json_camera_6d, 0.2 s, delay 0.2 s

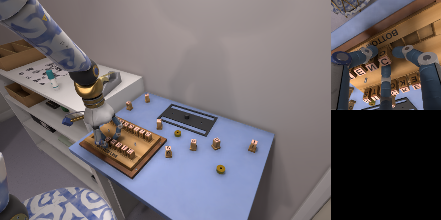R -199 101 647, 7 81 58, 6 -58 81, 30, tips 0 -23 147, 18 11 146, -21 13 147. Base. Camera 510, -6 -80 -60
{"arm": {"position": [-0.199, 0.101, 0.647], "rotation": [-0.996, 0.019, 0.092, 0.064, -0.581, 0.811], "gripper": 0.030, "thumb": [0.000, -0.023, 0.147], "index": [0.018, 0.011, 0.146], "middle": [-0.021, 0.013, 0.147]}, "base": [0.000, 0.000, 0.000]}

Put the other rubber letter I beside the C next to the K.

{"arm": {"position": [-0.187, 0.083, 0.632], "rotation": [-0.986, -0.028, 0.163, 0.148, -0.586, 0.797], "gripper": 0.042, "thumb": [0.000, -0.029, 0.147], "index": [0.025, 0.014, 0.146], "middle": [-0.025, 0.014, 0.146]}, "base": [0.000, 0.000, 0.001]}
